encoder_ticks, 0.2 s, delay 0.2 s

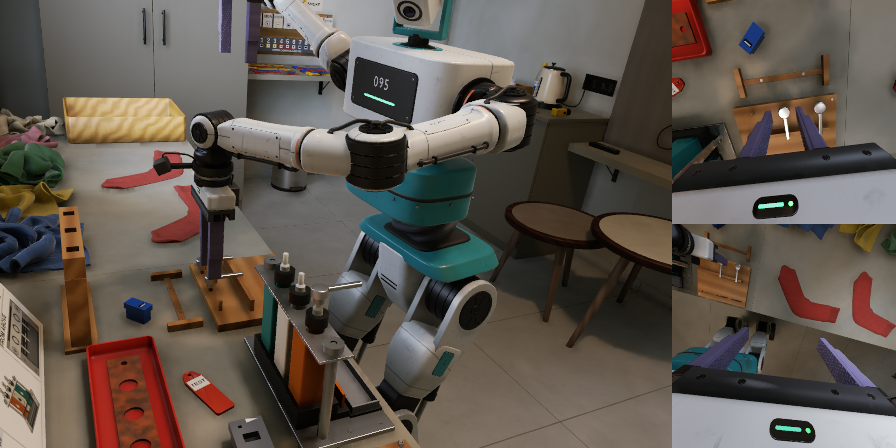R joints 149 56 -108 105 130 -112 52, 330 -282 1194, 0 0 -100, 0 -100 0, 128. L joints 84 10 -92 76 -96 85 -121, 498 10 850, 1 0 -100, -12 -99 0, 44. Torso joints 344. Base. Camera 844 889 1362, -53 -75 -40, -84 53 10
3747,2688,823,3247,3533,769,2643,128,3000,2163,1004,2911,961,3019,673,44,344,0,0,2048

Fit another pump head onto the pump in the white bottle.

3747,2688,823,3247,3533,769,2643,128,2973,2160,987,2901,941,2992,671,44,344,0,0,2048
